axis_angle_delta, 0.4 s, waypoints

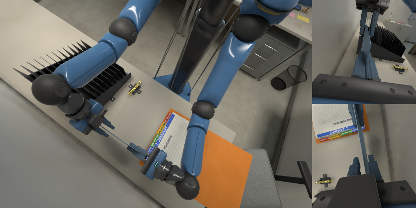R 691 104 245, -12 47 -88, 98 20 -2, 22. L 670 210 224, 19 -96 -19, -98 -20 2, 4. Base. Camera 681 260 760, -34 -19 -92, -69 71 11

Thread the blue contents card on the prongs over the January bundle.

right position: 0.0 0.4 -0.8; rotation: 0.48 -0.81 -0.34 0.2
left position: 0.0 0.0 0.0; rotation: -0.91 -0.41 -0.09 0.1; gripper: 0.0
base: 0.0 0.0 0.0
